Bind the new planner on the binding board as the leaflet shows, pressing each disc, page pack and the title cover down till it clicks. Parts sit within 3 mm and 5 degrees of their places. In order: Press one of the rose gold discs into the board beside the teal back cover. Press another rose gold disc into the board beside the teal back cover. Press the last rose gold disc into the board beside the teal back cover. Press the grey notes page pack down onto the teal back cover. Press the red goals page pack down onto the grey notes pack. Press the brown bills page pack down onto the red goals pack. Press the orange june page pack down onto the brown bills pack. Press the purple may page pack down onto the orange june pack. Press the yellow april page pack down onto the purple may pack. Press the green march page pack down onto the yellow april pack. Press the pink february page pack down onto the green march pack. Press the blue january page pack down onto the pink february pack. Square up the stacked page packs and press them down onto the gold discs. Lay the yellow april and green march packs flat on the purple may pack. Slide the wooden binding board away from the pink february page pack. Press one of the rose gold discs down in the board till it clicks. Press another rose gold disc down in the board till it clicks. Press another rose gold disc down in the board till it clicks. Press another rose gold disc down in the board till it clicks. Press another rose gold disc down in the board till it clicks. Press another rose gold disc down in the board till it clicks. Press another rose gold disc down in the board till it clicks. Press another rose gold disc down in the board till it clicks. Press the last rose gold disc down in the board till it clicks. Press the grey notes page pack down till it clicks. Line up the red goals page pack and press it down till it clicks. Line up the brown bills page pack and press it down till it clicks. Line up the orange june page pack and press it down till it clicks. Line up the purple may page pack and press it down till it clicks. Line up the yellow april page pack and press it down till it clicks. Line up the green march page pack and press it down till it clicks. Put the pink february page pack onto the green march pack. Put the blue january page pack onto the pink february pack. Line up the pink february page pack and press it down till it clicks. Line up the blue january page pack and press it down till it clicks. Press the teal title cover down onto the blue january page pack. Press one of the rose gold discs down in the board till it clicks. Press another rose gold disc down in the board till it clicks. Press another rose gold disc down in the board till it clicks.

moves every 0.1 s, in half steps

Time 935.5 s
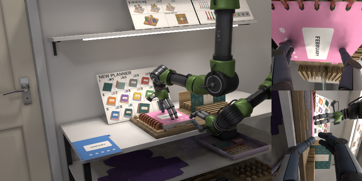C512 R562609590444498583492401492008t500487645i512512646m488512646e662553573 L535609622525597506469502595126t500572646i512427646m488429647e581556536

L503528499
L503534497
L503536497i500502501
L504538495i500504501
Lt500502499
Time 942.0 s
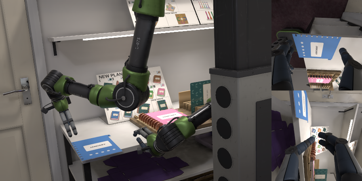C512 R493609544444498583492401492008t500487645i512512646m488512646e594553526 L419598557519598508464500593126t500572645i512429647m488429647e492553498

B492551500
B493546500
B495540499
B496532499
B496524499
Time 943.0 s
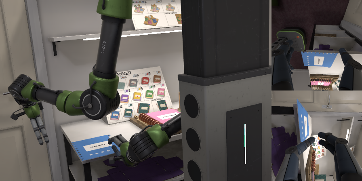C512 R471609529444498583492401492008t500487645i512512646m488512646e572553511 L397598542519598508464500593126t500572645i512429647m488429647e470553483

hold
hold
hold
hold
hold
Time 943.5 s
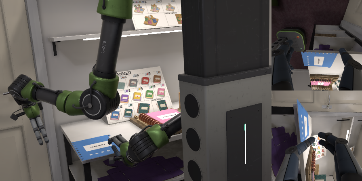C512 R471609529444498583492401492008t500487645i512512646m488512646e571553511 L397598542519598508464500593126t500572645i512429647m488429647e469553483

R510522511500498504500t500497500i500502500m500503500
R517546525498498510500t500495500i500505500m500505500
R525576540497496516500
R528588550496496518500
R515576553495496515500
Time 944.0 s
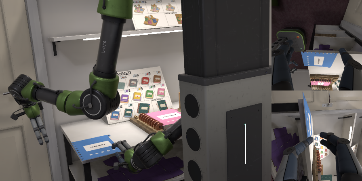C512 R474620535443494582500400493017t500482645i512517646m488517646e570553512 L397598542519598508464500593126t500572645i512429647m488429647e469553483

R498552552
R484524545497498505500
R480508539
R482500529500500500500
R485498524
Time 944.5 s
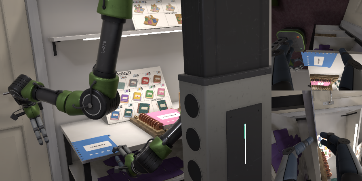C512 R472626544442493581504400494018t500482645i512517647m488517646e563551513 L397598542519598508464500593126t500572645i512429647m488429647e469553483

R490498517
R491498514
hold
hold
hold
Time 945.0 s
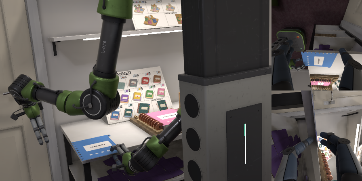C512 R470626547443493582504400494018t500482645i512517647m488517646e561551513 L397598542519598508464500593126t500572645i512429647m488429647e470553483

R503498499
hold
Rt500503500i500496500m500496500
Rt500504500i500495500m500495500
R502498501i500495500
Rt500504500i500495500m500495500
Rt500504500i500495500m500495500
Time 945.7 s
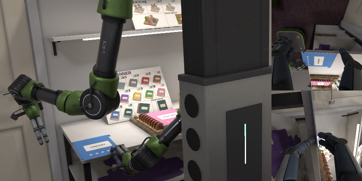C512 R470626547443493582504400494007t500487645i512511647m488511647e562551513 L397598542519598508464500593126t500572645i512429647m488429647e470553483

Rt500504500i500495500m500495500
Rt500504500i500495500m500495500
Rt500504501i500495500m500495500
Rt500504501i500499500m500499500
Rt500505498i500495498m500495498
Rt500516491i500486493m500486493
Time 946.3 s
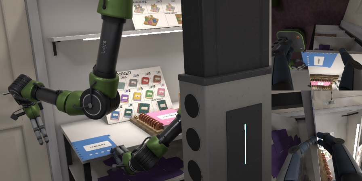C512 R470626547443493582504400494000t500492646i512507647m488507647e562551513 L397598542519598508464500593126t500572645i512429647m488429647e470553483

Rt500525483i500477487m500477487
Rt500526482i500476486m500476486
Rt500526482i500475486m500475486
Rt500526483i500476487m500476487
R503492499504500495500
R504484502509498491500
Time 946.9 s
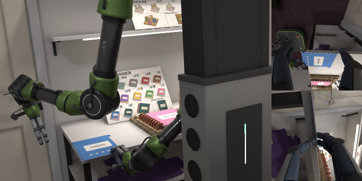C512 R470626547443493582503400493000t500493644i512506646m488506646e562551513 L397598542519598508464500593126t500572645i512429647m488429647e470553483

R507472503513498486500
R509466504519498482500
R507458503526496481500
R506450501533496482500
R505434494535494490500
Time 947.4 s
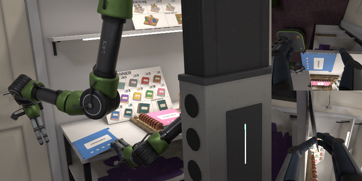C512 R470617548439487578490403476000t500493644i512506646m488506646e567553514 L397598542519598508464500593126t500572645i512429647m488429647e470553483

R506418487536494499500
R506404478528494511500
R505392474522496519500
R504398473513498524500t500524485i500475486m500474485
R504412478510500522500
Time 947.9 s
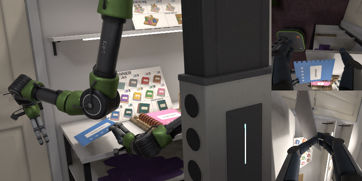C512 R471597543439469573499408460000t500494643i512507647m488507647e577555516 L397598542519598508464500593126t500572645i512429647m488429647e469553483

R502444486
hold
R502492496503500503500
hold
R503498499
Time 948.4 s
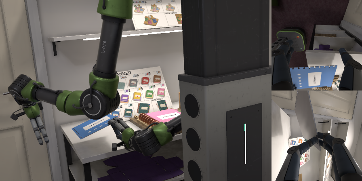C512 R471592542440465572503409458000t500494643i512507647m488507647e578555516 L397598542519598508464500593126t500572645i512429647m488429647e469553483

hold
R502498501507498503500t500523487i500474485m500473484
R501498503514496504500
R501498503518494504500
R501498503518494504500
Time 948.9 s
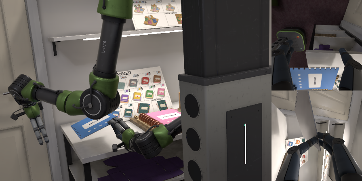C512 R471591542439459568506412452000t500494643i512507647m488507647e577555516 L397598542519598508464500593126t500572645i512429647m488429647e469553483

R502498501514496502500
hold
hold
hold
hold
B501495500
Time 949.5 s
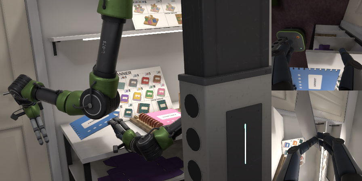C512 R471591542439455565507415448000t500494643i512507647m488507647e576555516 L397598542519598508464500593126t500572645i512429647m488429647e469553483

B502487500
B503477501
B504467501
B506458500
Rt500522487m500472483 B507450500
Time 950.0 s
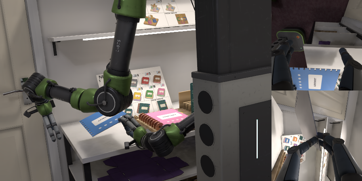C512 R484591551439455565507415448000t500494643i512507647m488507647e588555523 L410598550519598508464500593126t500572645i512429647m488429647e481553490

B508444501
B509438501
B510434501
B510430501
B510428501
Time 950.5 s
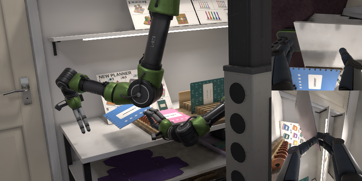C512 R511591569438455565507415448000t500494643i512507647m488507647e614555541 L437598568519598508464500593126t500572645i512429647m488429647e507553508

B510427501
Rt500522488i500473484 B510428501
B510429501
R501498498 B510433501
B509438501
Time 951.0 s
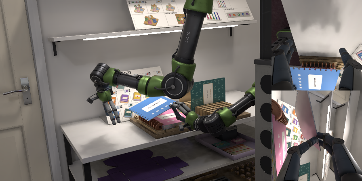C512 R541591589438455565507415448000t500494643i512506647m488507647e644555561 L468597588519598508464500593126t500572645i512429647m488429647e538553528

B508444501
B507451500
B506459500
B505467500
B503476501
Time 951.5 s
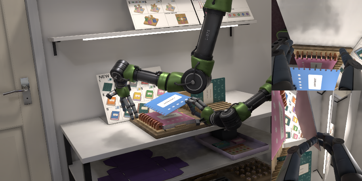C512 R560591602438455565507415448000t500494643i512506647m488507647e664555575 L486597600519598508463500593126t500572645i512429647m488429647e558553541

Rt500521489m500471482 B502486501
hold
hold
hold
hold
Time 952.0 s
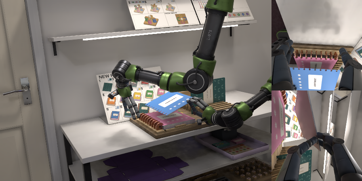C512 R561591602438455564507415448000t500494643i512506647m488507647e667555577 L487598601519598508463500593126t500572645i512429647m488429647e561553543

hold
hold
R503510499500502500500
R497524497
R495534496498504499500
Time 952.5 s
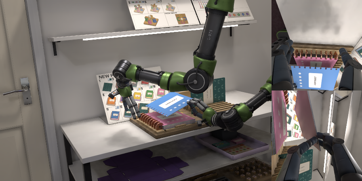C512 R561594602438456565507415448000t500494643i512506647m488507647e666554576 L488598601519598508463500593126t500572645i512429647m488429647e561553543

R495534496
R497530497498502499500
R499524497
R501520498
R503518499
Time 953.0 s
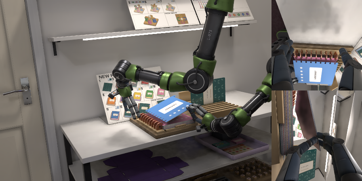C512 R560600602439457566505414449000t500494643i512506647m488507647e658552574 L488598601519598508463500593126t500572645i512429647m488429647e561553543

hold
hold
hold
hold
R499500502500502500500 L517496506
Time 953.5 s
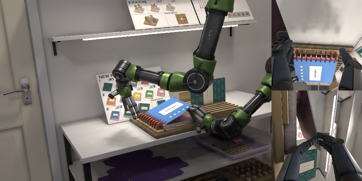C512 R560601602439457566505414449000t500494643i512506647m488507647e657552574 L488598601519598508463500593126t500572645i512429647m488429647e561553543

R497502501498502499500t500520490m500471481 L532496512501500498500
R494502499 L543494517
R490500498 L544494520502498496500
R488498497 L544494520
R486498496 L545496521
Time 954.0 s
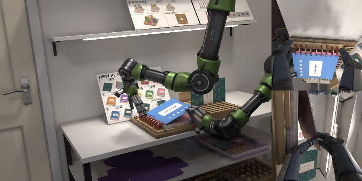C512 R559602601439459568503413450000t500493644i512506647m488507647e655551573 L496597605521597509462500593126t500572645i512429647m488429647e565554542

R486498496 L545496521499500497500
R488498497 L545494521500500496500
R492498498500500500500 L545494521
R496498500498500499500 L545494521502498496500
R497500501493502497500 L545494521
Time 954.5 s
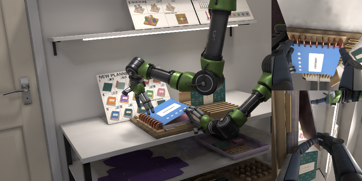C512 R557602600439460568502413451000t500493644i512506647m488506647e652550572 L505596609523597509462501592126t500572645i512429647m488429647e570555541

R499502502486504496500 L547496522
R500504500479506493500 L552502522501500498500
R503504499476506491500 L557510524
R505504498473508492500 L556518521
R505504498473508492500 L548522520
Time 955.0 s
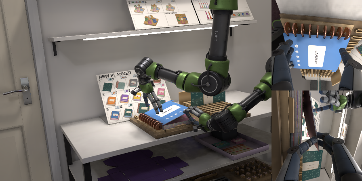C512 R557604601440476576495406466000t500493644i512506646m488505646e657552573 L516598614524597509462501592126t500572645i512429647m488429647e575555539

R504504500473508492500 L534524513
R504506500473506492500 L519526507
R504506500473506492500 L510528502
R504506500473506492500t500522488 L504530500
R503502499480504495500 L503528499
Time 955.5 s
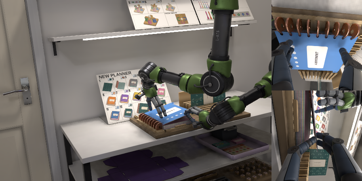C512 R557606601443496582488402486000t500492645i512505646m488505646e661553575 L519604616524597509462501592126t500572645i512429647m488429647e577556538

L501526498
L501522498
L501518498
L501510498
hold
Rt500524487i500476485m500474483
